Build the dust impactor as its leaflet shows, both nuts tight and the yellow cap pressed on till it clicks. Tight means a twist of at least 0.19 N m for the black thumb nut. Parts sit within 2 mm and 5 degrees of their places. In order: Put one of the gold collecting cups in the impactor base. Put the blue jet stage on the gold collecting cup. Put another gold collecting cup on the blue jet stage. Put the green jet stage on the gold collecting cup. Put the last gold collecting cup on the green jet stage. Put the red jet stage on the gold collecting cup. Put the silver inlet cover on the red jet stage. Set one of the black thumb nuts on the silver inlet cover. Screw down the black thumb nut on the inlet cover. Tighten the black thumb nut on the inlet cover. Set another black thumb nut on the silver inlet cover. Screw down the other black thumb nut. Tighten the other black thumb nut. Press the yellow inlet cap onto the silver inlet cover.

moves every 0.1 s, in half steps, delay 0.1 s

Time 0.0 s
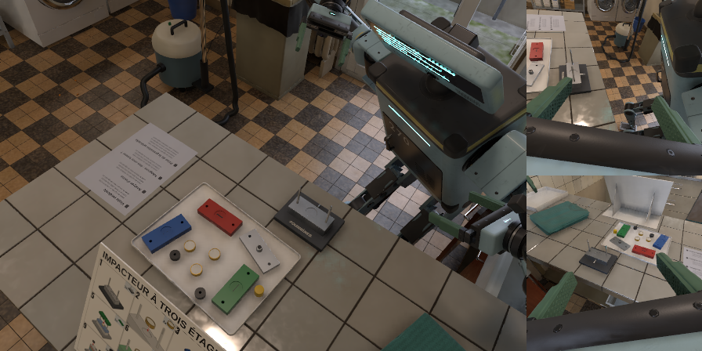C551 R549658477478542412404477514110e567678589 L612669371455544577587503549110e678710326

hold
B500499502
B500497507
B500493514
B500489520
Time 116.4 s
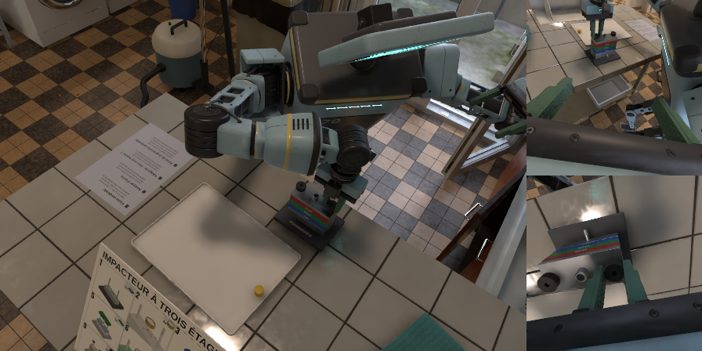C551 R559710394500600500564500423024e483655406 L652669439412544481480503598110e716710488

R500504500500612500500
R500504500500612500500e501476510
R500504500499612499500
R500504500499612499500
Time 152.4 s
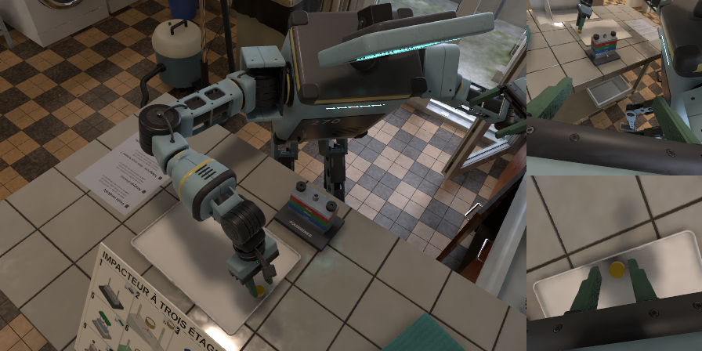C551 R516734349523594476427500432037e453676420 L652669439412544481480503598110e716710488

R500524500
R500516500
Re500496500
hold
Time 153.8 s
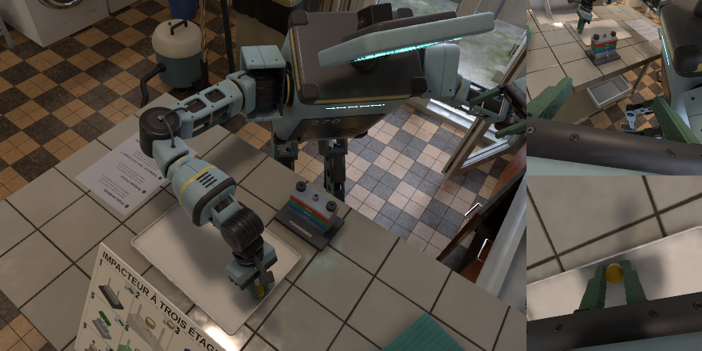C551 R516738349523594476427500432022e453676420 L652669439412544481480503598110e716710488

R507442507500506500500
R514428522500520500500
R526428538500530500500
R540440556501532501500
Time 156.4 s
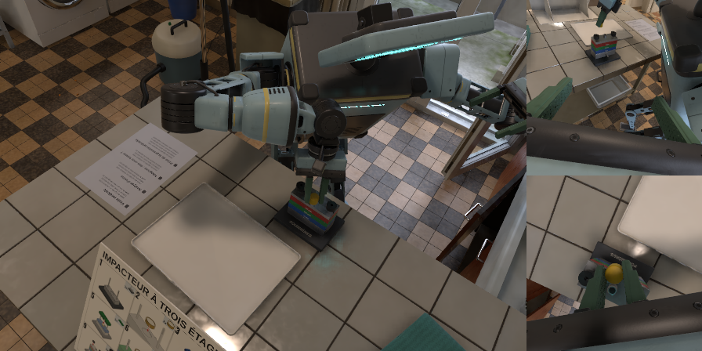C551 R547702393499594467400499502022e471650415 L652669439412544481480503598110e716710488

R517514536
R517516533
R510516523
R504516510
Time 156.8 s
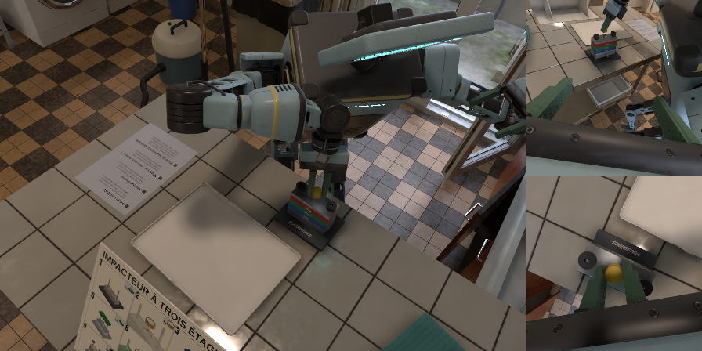C551 R550705400499594466400499502022e474649413 L653669439412544481480503598110e716710488

R500516503
R500514500
R500514500
R500514500
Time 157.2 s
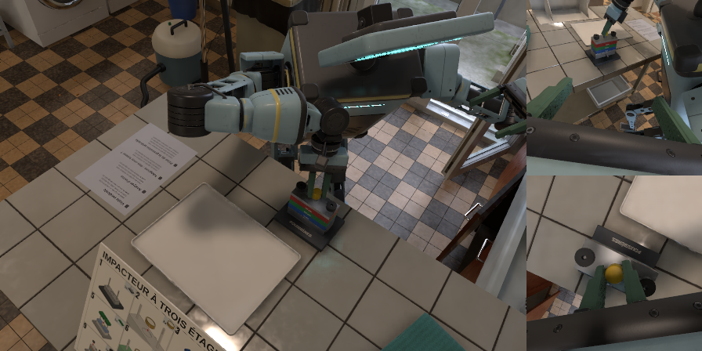C551 R550708400499594467400499502022e474651412 L652669439412544481480503598110e716710488

R500514500
R500514500
R500510500
hold
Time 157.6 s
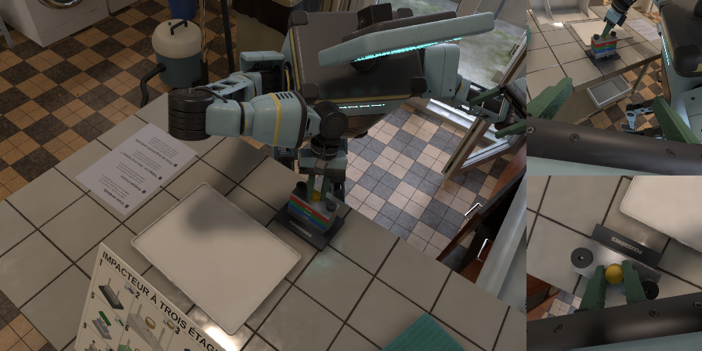C551 R550711400499594466400499502022e474652412 L652669439412544481480503598110e716710488

hold
R500508500
R500512500
R500516500e499502499
R499520499e501502499
hold
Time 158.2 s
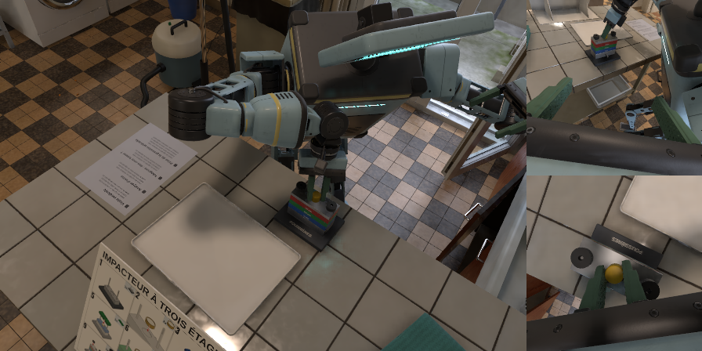C551 R550711400499594466400500502022e474651412 L652669439412544481480503598110e716710488

hold
R500514500
R500506500
R500500500
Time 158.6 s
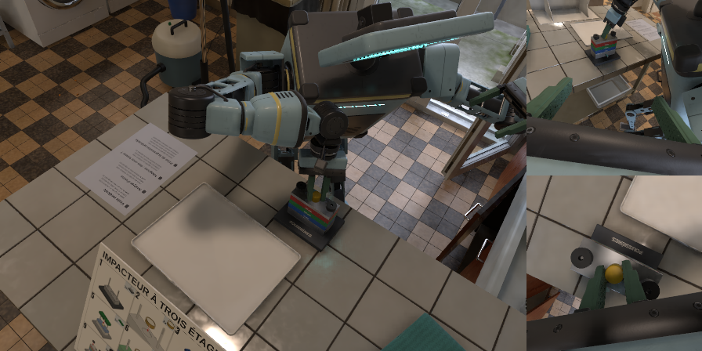C551 R550711400499594466400500502022e474651412 L652669439412544481480503598110e716710488

R500496500
R500494500
hold
hold
R500494500500500500513
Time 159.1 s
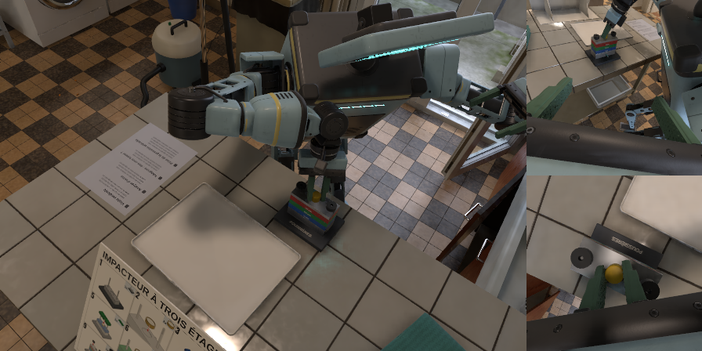C551 R550711400499594467400500502022e474651412 L652669439412544481480503598110e716710488

hold
R499498501
hold
R500490500
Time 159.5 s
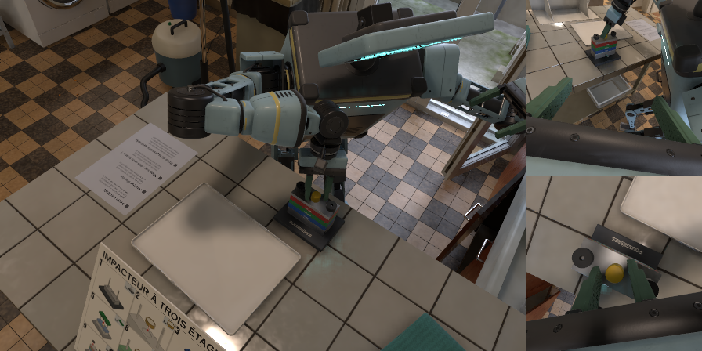C551 R550710400499594466400500502035e474651412 L652669439412544481480503598110e716710488

R500468500
R500444500
R497428500
R486422488500500500534e486472526
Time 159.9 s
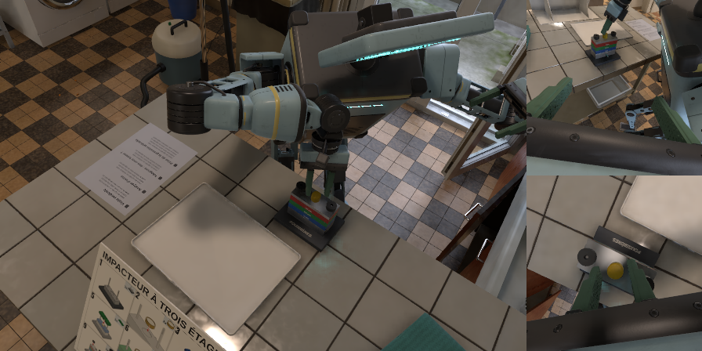C551 R550701400499594467400500502035e473647415 L652669439412544481480503598110e716710488

R468422470
R454432458
R448448455
R457464461
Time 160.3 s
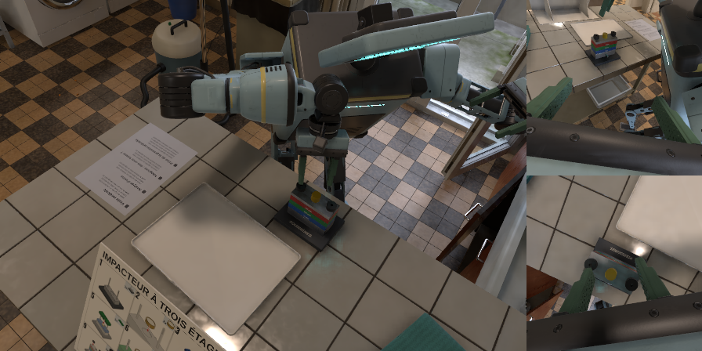C551 R543686394500594467400500502069e466646420 L652669439412544481480503598110e716710488

R472478474
R485488487
R495496494
hold
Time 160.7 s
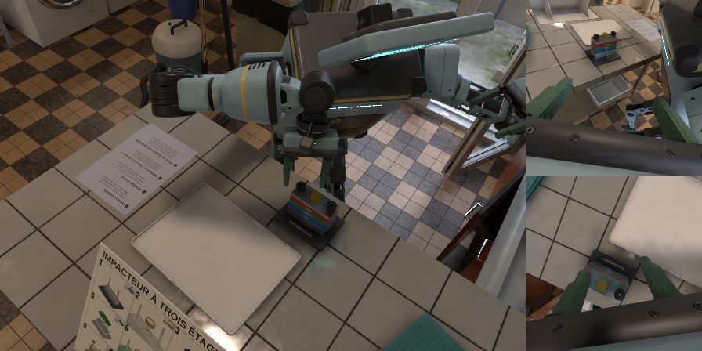C551 R537681389499594467400500502069e464647422 L652669439412544481480503598110e716710488

hold
hold
hold
hold
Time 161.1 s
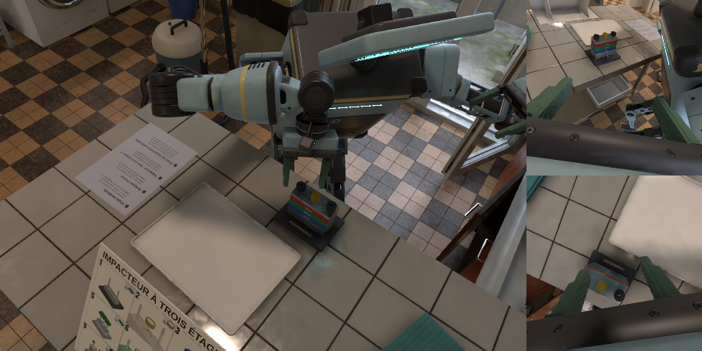C551 R537682389499594467400500502069e464647422 L652669439412544481480503598110e716710488

hold
hold
hold
hold
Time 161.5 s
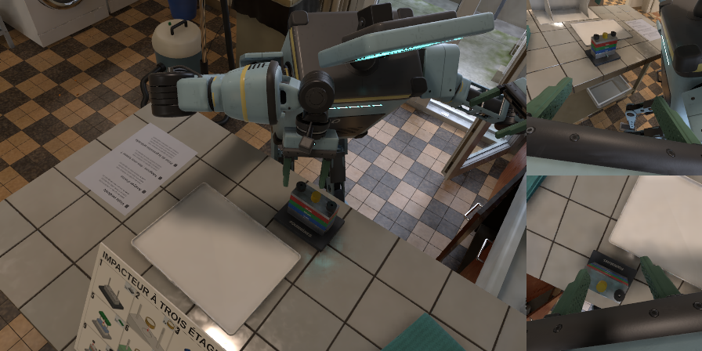C551 R537682389499594467400500502069e464647422 L652669439412544481480503598110e716710488

done
